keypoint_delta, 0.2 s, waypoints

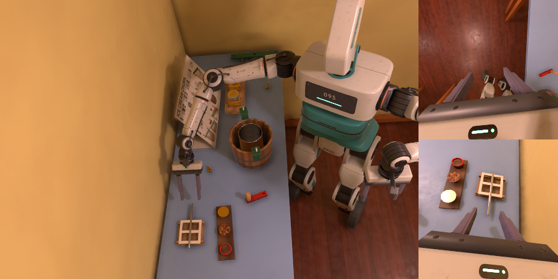R -335 1520 819, -4 79 -61, -100 -2 4, 66. L 382 1254 623, 0 100 0, -100 0 4, 90. Base. Camera 1590, -13 79 59, 99 16 0

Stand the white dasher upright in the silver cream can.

R498520483461499501541501498 L499500500500500500500500500 B500500500
